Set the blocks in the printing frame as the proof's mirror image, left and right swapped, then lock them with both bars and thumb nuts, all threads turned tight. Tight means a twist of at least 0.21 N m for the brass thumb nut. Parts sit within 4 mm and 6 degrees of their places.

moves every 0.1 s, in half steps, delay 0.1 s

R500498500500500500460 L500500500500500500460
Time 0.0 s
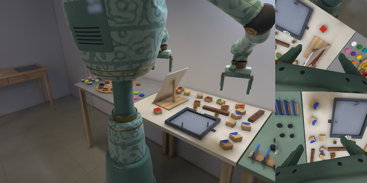C523 R622595466500600500414500551110e598506406 L537584535500600499414500551110e469527511

R496494500500496500460 L490496502502506499460
R490486502500488500460 L476492505502518499460
R484476503500480500478 L448486511505536496484
R478468504500474500500 L416476519508558494500
R471462504500466500500 L395470522509574491500
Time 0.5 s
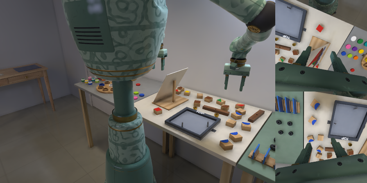C523 R619590467500600501408500539058e600503404 L526580537503600503431500572058e457532512

R466452507500458500500 L386468524507582490500
R462446509500454500500 L382468526506584489500
R464446508498452501500 L383468527503586488500
R464446508498450501500 L383466527501586488500
R461444507500450500500 L382466526499586487500
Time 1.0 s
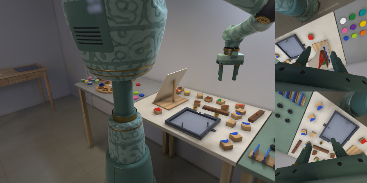C523 R609576469500600500400500496058e603496401 L495571544518598500503500600058e419532521

R461444507500452500500 L380466526496586486500
R462446509499454503500 L382466526494586487500e391442521
R466452507499458503500 L385464527491584489500e411440517
R474460505500464500500 L386466526490582492500e426438516
R480470505500472500500 L407472523492570493500e448448515
